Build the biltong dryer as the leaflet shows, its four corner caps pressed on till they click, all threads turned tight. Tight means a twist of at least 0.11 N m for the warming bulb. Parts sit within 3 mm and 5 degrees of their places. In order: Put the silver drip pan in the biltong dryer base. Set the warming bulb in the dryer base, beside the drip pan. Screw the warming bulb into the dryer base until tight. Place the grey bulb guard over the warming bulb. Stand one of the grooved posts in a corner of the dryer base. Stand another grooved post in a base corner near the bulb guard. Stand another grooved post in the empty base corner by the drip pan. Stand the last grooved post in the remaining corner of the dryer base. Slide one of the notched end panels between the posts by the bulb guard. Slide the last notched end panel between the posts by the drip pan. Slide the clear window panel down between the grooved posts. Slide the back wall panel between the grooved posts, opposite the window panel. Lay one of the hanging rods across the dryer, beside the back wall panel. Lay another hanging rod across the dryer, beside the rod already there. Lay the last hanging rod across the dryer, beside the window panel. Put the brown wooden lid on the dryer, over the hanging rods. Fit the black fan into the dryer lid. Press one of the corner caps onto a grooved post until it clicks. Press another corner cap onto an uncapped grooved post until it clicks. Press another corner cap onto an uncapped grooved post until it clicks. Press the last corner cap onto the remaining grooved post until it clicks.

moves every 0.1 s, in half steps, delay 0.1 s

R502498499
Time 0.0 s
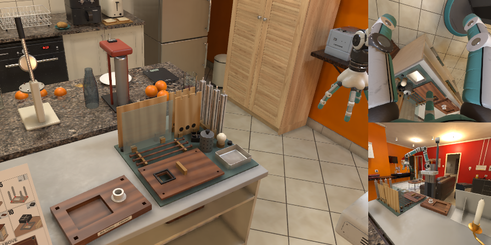C532 R654644525500600500420500440158t500410647i585472647m553573647r447573647l415472647e660539432

B502501500
B508505499
B515511497
B523517496
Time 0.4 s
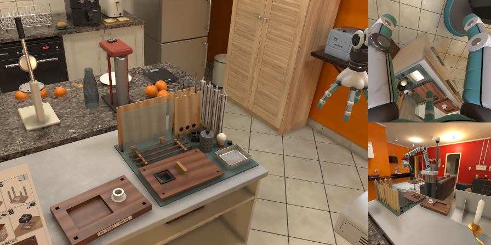C532 R653644526500600500420500440158t500410647i585472647m553573647r447573647l415472647e659539433

B530521496
B537525495
B542529493
B547532492
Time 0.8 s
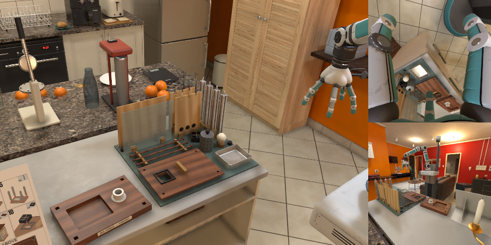C532 R638644531500600500419500441158t500410647i585472647m553573647r447573647l415472647e645539438

B550534492
B552536492
B553536492
B553536492
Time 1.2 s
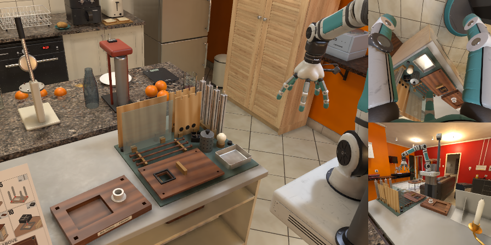C532 R616644541500600500418500443158t500410647i585472647m553573647r447573647l415472647e621539447

B551535492
B549534492
B546532493
B541528494
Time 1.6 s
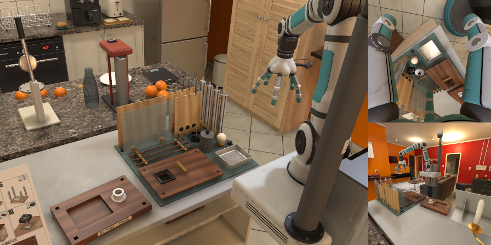C532 R593644550500600500416500445158t500410647i585472647m553573647r447573647l415472647e597539457

B535524494
B529520495
B522515497
B514510498
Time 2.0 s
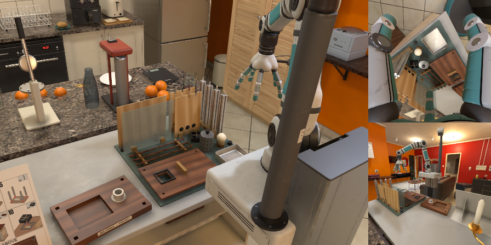C532 R579644557500600500416500446158t500410647i585472647m553573647r447573647l415472647e580539464

B506505499
hold
hold
hold
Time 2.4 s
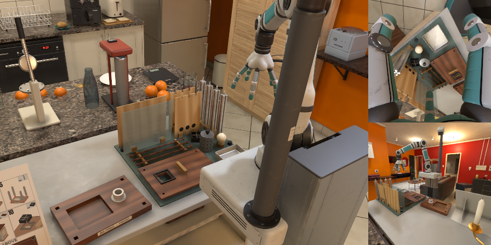C532 R577644558500600500415500447158t500410647i585472647m553573647r447573647l415472647e576539465

hold
hold
hold
hold
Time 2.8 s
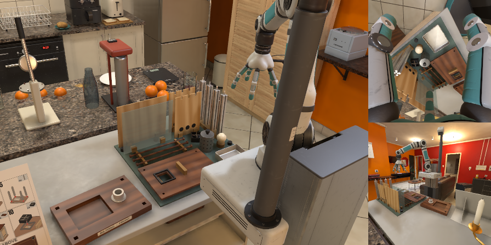C532 R577644558500600500415500447158t500410647i585472647m553573647r447573647l415472647e576539466

R497516497500512500500t500501500i499500500m499499500r501499500l501500500
R492536494500526500500t500504500i496501500m497496500r503496500l504501500
R487556493500538500500t500505500i496502500l504502500
R484568493500546500500t500504500i496502500m498496500r502496500l504502500
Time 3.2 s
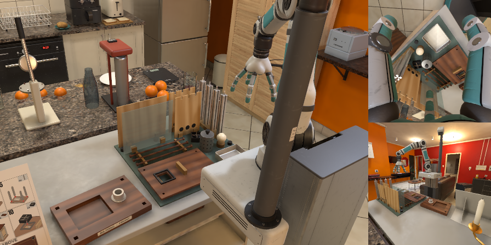C532 R576650558500600500409500458157t500413647i583473647m551570647r449570647l417473647e576540467

R483574491500550500500t500503500i496501500m498497500r502497500l504501500
R483574491501552501500t500501500i499500500m500499500r500499500l501500500
R484576490501552501500t500506502i489503503m493491503r507491503l511503503
R484576490500552500500t500499500i500500499m500500499r500500499l500500499
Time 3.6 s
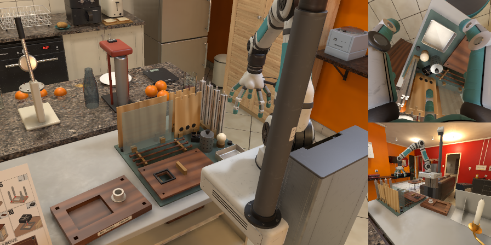C532 R572666556500600500400500495150t500417647i579474647m549567647r451567647l421474647e575542474

R483574491501552499500t500501500i498501500m499499500r501499500l502501500
R483574491501552499500t500509501i489504501m493490501r507490501l511504501
R482574490501552501500t500500499i502499499m501502499r499502499l498499499
R483574491501552501500t500498499
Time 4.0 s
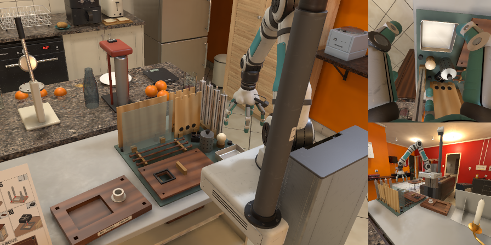C532 R568683555501600500406501533134t500423648i571477648m544560648r456560648l429477648e573546483

R484574490500552500500
R484574490500552500500i504499499l496499499
R483572491501552501500
R483568491503548500500
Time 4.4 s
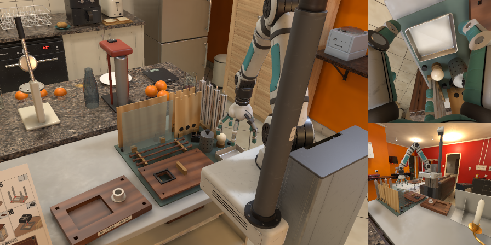C532 R564699553500600499426501567147t500418647i577475647m548566647r452566647l423475647e570552494

R489554491501538499500
R493538493500526500500
R497518497501514501500
hold
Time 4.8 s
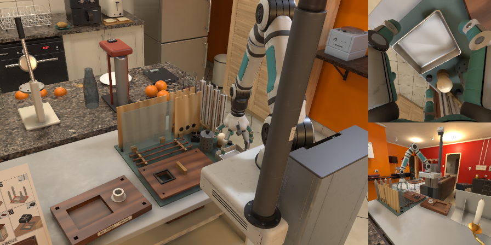C532 R561710552501600500445501584147t500418647i578475647m548566647r452566647l422475647e568558502

hold
hold
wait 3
R503496497
hold
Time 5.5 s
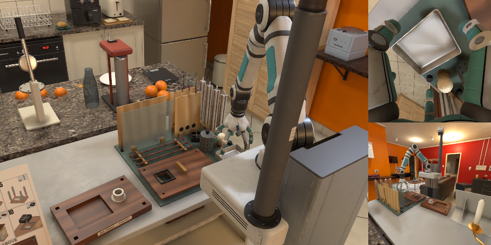C532 R561710552500600500446500584147t500418647i578475647m548566647r452566647l422475647e568558503

hold
hold
R500526497
R500552497
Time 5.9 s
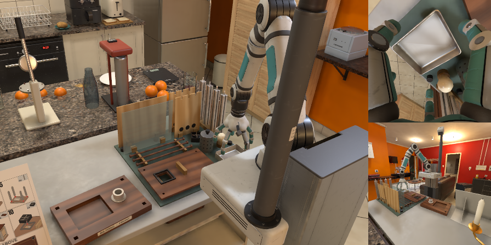C532 R561710552500600500446500584147t500418647i578475647m548566647r452566647l422475647e568558503

R500560500
R500550500
R501528496
R501508496500502500500
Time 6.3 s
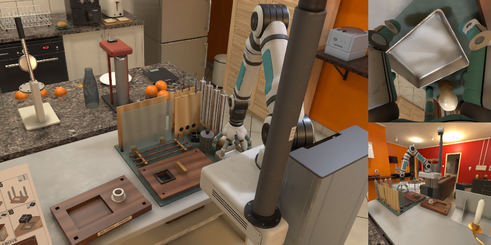C532 R561722552500600500446500584147t500418647i578475647m548566647r452566647l422475647e567566510

hold
Rt500503500i498501500m499498500r501498500l502501500
Rt500506500i495502500m497496500r503496500l505502500
Rm497496500r503496500
Ri495501500m497496500r503496500l505501500
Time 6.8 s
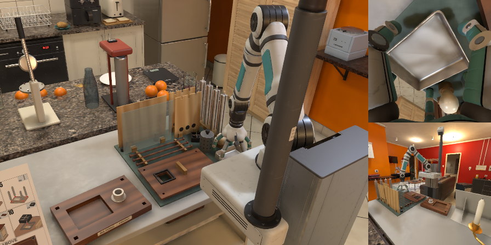C532 R561723552500600500447500585142t500421647i576476647m547564647r453564647l424476647e567567511

Rt500502500i495501500m497496500r503496500l505501500
Ri495501500m497496500r503496500l505501500
R501498499t500502500i495502500m497496500r503496500l499500500
Rt500503500i501500500m497496500r503496500l499500500
Rt500504500i501500500m497496500r503496500
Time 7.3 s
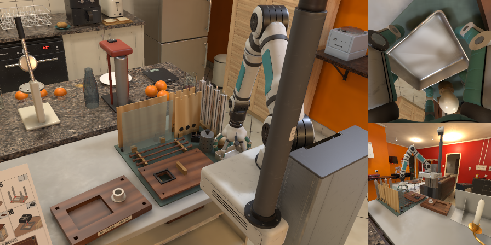C532 R561723552500600500447500585128t500426647i570478646m542558646r458558646l428477646e567567511

Rt500504500m497496500r503496500
Rt500503500m497496500r503496500
Rt500498500m497496500r503496500
Rm497496500r503496500
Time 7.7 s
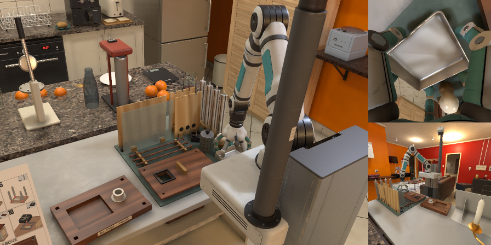C532 R561723552500600500447500585118t500429647i571477646m538552646r462552646l427477646e567567511

Rm497496500r503496500
R501498499m497496500r503496500
Rm500499500r500499500
Rt500509500i490503501m495493500r505492500l510503501
Rt500517500i480506501m489485498r511485498l520506501
Rt500521500i472509500m485479496r515478496l528509501
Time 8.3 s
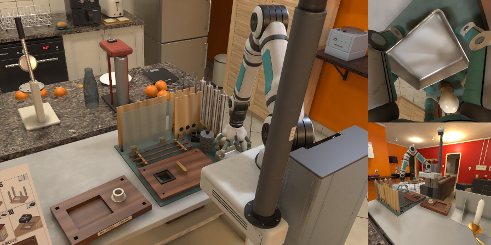C532 R561723552500600500447500585113t500428647i570478647m535549646r465549646l428477647e567566511

Rm487479496l527508500
Rm490480496r510480496
hold
Rm492480496r509479496
hold
Rt500520500m493479497r508479497
hold
Ri474507499r507479496
hold
Rm494478496r506478496l526507500
hold
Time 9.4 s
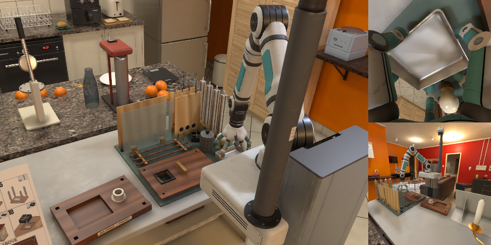C532 R561723552500600500447500585107t500429647i568478647m531547646r468547646l430478647e567567511

hold
R501474499
R499448496m495478496r505478496
R489438489
R476444479499498501500
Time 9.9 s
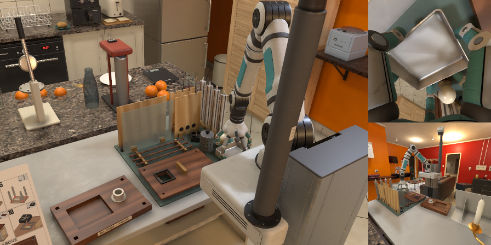C532 R561716551500600500447500585107t500429647i568478647m532546646r468547646l430478647e567563508

R455456466m496478497r504478497
R436464453500498500500
R424470440
R417472436500498500500
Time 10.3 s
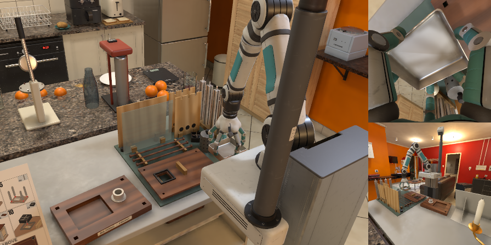C532 R550707543500600500446500584107t500428647i568478647m532546646r468547646l430478647e563555498

R415474435i474508499m497478496r503477496
R414476436499498501500
R412480438
R411482436499498501500m498478496r502477496l526508500
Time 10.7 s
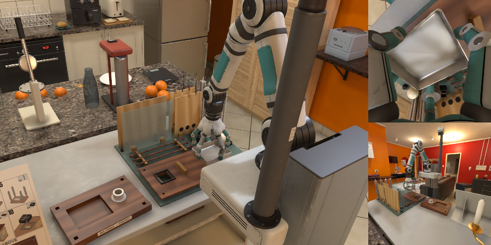C532 R531702530501600500445500583107t500428647i568478647m532546646r468546646l430477647e555550487

R411486436
R410488438500496503500m499478496
R410488440
R410490440499498501500
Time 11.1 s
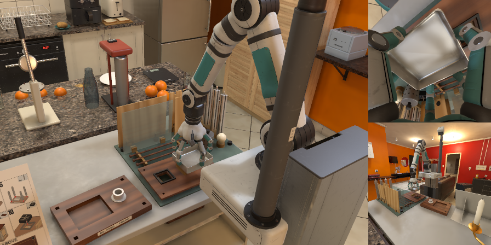C532 R511699516500600501443500582107t500428647i568478647m532546646r468546646l430477647e547549479

R410494440m500478496r501477496
R408496439499498501500
R408496439
R407498440499498501500
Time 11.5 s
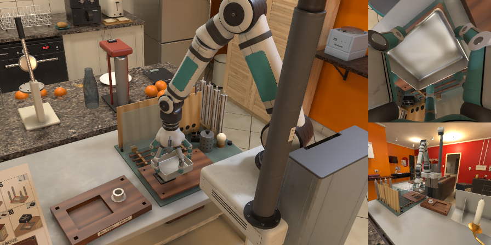C532 R491698503501600500442500582107t500428647i568477647m532546646r468546646l430477647e538550472

R408500442499496501500m501478497r500477497l527509500
R408502442
R408502442
R408502442500498503500
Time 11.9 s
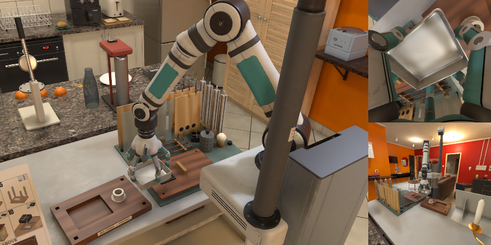C532 R470699490501600500441500581107t500428647i568477647m532546646r468546647l430477647e528554467

R408502442
R408504442499498501500
R410508443499498501500
R408510445499498501500
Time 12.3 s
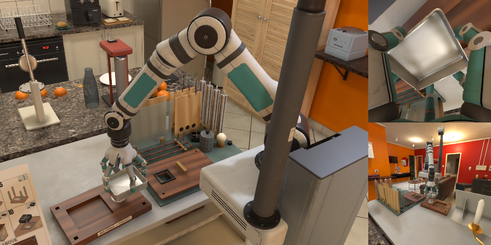C532 R450700478501600500440500580107t500428647i568477647m532546646r468546647l430477647e518561462

R410514446499498501500
R412518449499498501500
R425524459500498503500
R439528470500498503500
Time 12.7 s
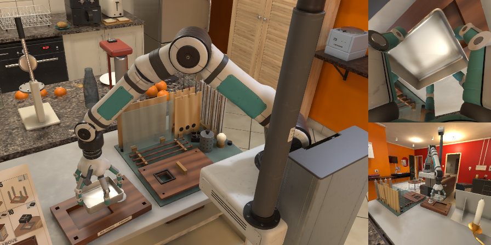C532 R430704466501600500439501579107t500428647i568477647m532546646r468546647l430477647e506572457

R463532483
R482534493
R496520499
hold
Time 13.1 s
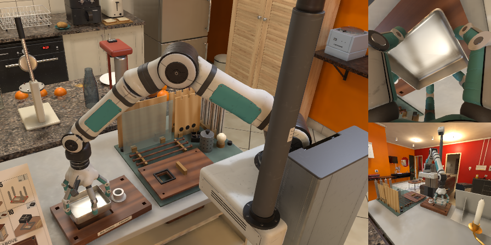C532 R422712463501600500438500579107t500428647i568477647m532546646r468546647l430477647e499581455

R503496500
Rm500478497r500478497l527508500
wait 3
R504496501
hold
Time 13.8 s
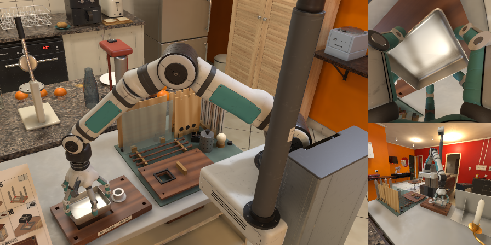C532 R422712463500600500438500579107t500428647i568477647m532546646r468546647l430477647e499582455

hold
hold
R504498499
R504502499496500501500
R503506500
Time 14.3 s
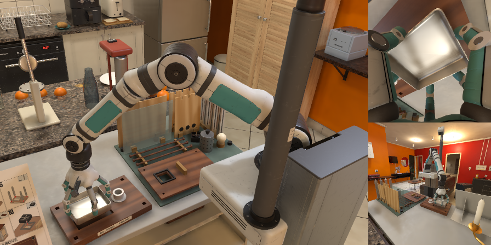C532 R422712463500600500438500579107t500428647i568477647m532546646r468546647l430477647e499582455

R501508501494500500500
R503508500492498500500
R504508501492498503500
R504508501494500503500
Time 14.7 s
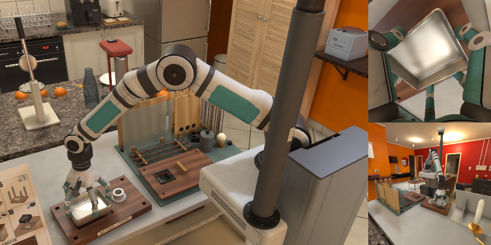C532 R422715464499600494438504578107t500428647i568477647m532546646r468546647l430477647e498584457

R504508501i473508499m500479497r499478497l527507500
R503504506
R503500508
R503500506504500499500
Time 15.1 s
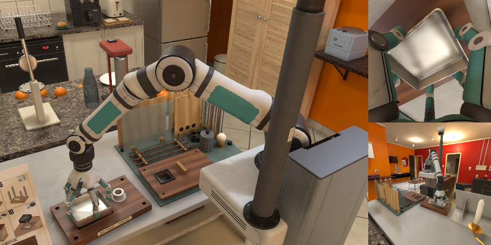C532 R422717465499600493438505578107t500428647i568477647m532546646r468546647l430477647e498585458

R501504499507500499500
R500506494508500500500
R503506494510500499500
R504508496507500499500
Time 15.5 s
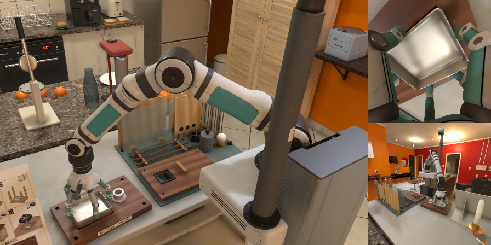C532 R422718465499600498438501578107t500428647i568477647m532546646r467546647l430476647e497586457

R503510497
R503508497
R504508499
R504506499
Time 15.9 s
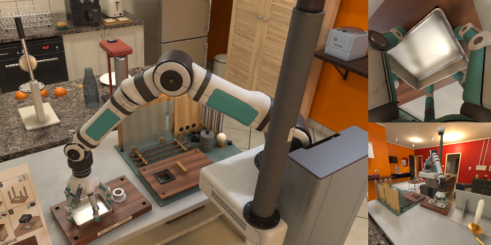C532 R422721464500600500438500578107t500428647i568477647m532546646r467546647l430476647e496587456

hold
R501498499
Ri473507499r500480497
hold
R503498500t500513501i483504501m497490499r501488499l516504501
Rt500502500i497501500m500498500r500498500l503501500
Rt500499500i501500500m501500500r499500500l499500500
Rm501500500r499500500
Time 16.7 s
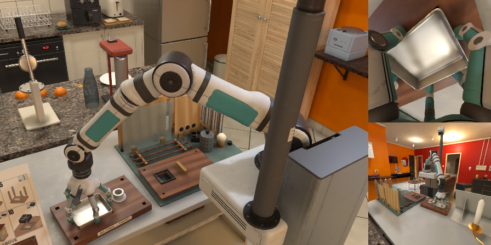C532 R422722464500600500438500578109t500426646i569477647m531547647r467547647l429476646e496588456

Rt500499500m502500500r499500500
Ri501500500m502501500r499501500l500500501
Rt500497500i504499500m504503500r497503500l497499501
Rt500496500i508498500m508509500r492509500l492498500
Rt500495500i510497500m511513500r487517499l490497500
Rt500494500i510497500m512516500r483522498l490497500
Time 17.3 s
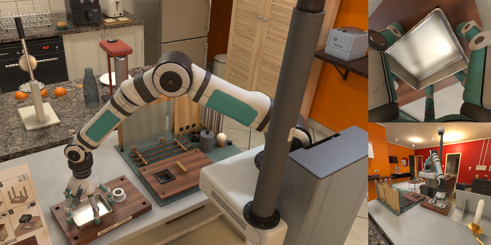C532 R422722464500600500438500578123t500422646i576475647m538553647r462552647l422474647e496588456

Rt500495500i507498500m509512500r489515499
Rt500498500r496505500l498500500
Ri500501500r501498500
Ri498501500r502497501
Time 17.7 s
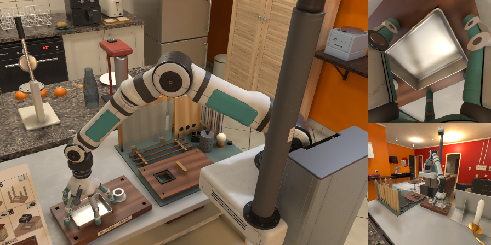C532 R422722464500600500438500578152t500416646i585472647m548567647r449570646l415472647e496588456

Ri497501500l498500499
hold
Ri498500500
Ri498500500
Ri498501500l498501499
hold
Rl497501499
hold
R503488500
R503464500
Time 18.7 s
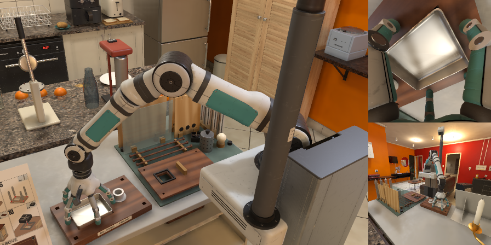C532 R422722464500600500438500578150t500417646i579475647m548567647r451567647l415472647e496588456

R504444501t500502500i498500500m499498500r502498500l502501500
R510436504501500501500t500506500i494501500m497495500r504495500l507501500
R520442511t500509500i491502500m495493500r505493500l510502500
R537452526501502504500t500510500i490503500m494492500r506492500l511503500
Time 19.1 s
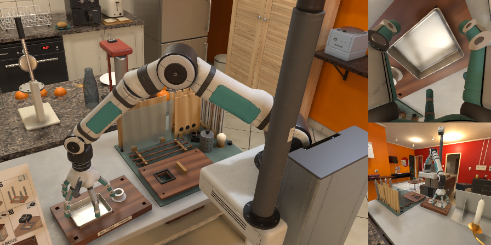C532 R423712465499600500438499578145t500420646i577475647m547565647r453565647l417474647e500581455

R555462538501502504500t500507500i490504500m494491500r506492500l510503500
R573470548501502504500t500505500i490504500m493491500r507491500l510503500
R585476554504502504500t500504500i489504500m493491500r507491500l511503500
R590480557506504506500t500505500i489503500m493491500r507491500l511504500
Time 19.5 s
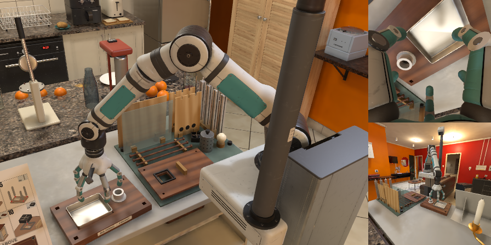C532 R433704472496600501439497579121t500430646i564479647m540555647r460555647l430477647e508570459

R593482557503504506500t500507500i489503500m494491500r507491500l511504500
R593484557503502506500t500508500i489503500m493491500r507490500l511504500
R593486557504502504500t500508500i489504500m493490500r507490500l511503500
R593488557504504504500t500508500i489504500m493490500r507490500l511503500
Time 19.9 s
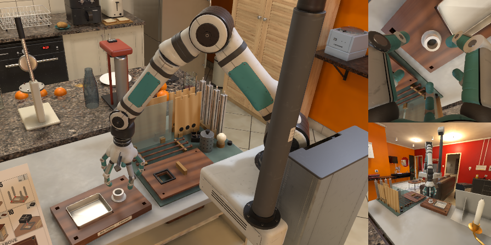C532 R453700485491600504441492580099t500437646i552483647m532544647r468544647l443482647e520559463

R593490557503504506500t500509500i489504500m493490500r507490500l511504500
R595492555503502506500t500510500i490503500m494491500r506491500l511504500
R595492555504502504500t500510500i495502500m497495500r503495500l511504500
R593492557504504504500t500511500i496501500m498497500r502497500l510503500
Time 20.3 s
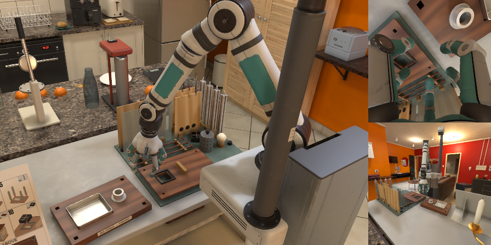C532 R472698498487599506443488581073t500448647i539487647m524533647r476533647l456486647e532552468

R593492557506504506500t500511500l505501500
R595492558506504506500t500501500i496501499m497497499r502497499l502501499
R595494558503504506500t500505499i490503497m494491497r506492497l510503497
R593494557503502506500t500502500i499500500m500500499r501500500l501500500
